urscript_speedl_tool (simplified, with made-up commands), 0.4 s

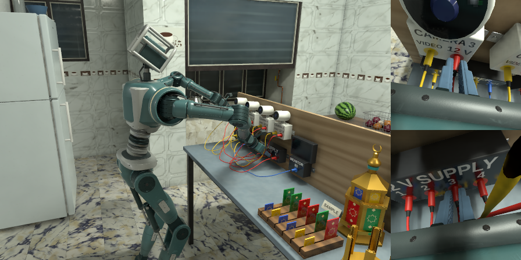R 417 586 1475, 73 62 29, 36 1 -93, 11. L 287 441 1810, 74 61 29, 36 1 -93, 11. Base. Camera 663, 0 29 96, 100 0 0

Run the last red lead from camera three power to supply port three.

right: speedl(in_tool([-0.010, -0.004, -0.006, 0.01, -0.03, 0.00]), a=5)
right: rq_move(255)
left: speedl(in_tool([-0.008, 0.002, -0.008, 0.00, -0.02, -0.01]), a=5)
left: rq_move(255)
set_base([0.001, 0.000, 0.000])
